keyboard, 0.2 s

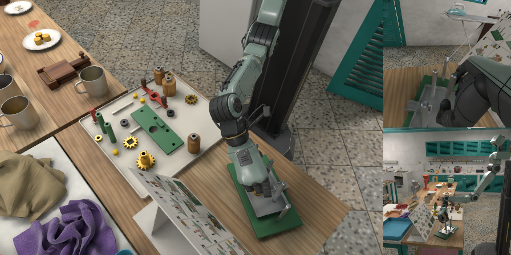R 213 721 358, 42 91 4, 9 0 -100, 12, tips 22 34 129, 24 78 131, 8 52 86, -13 48 77. Base. Camera 823, 0 79 61, 100 0 0

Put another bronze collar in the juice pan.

> r33 w1 index -1 1 0 middle 0 0 1 ring 0 1 1
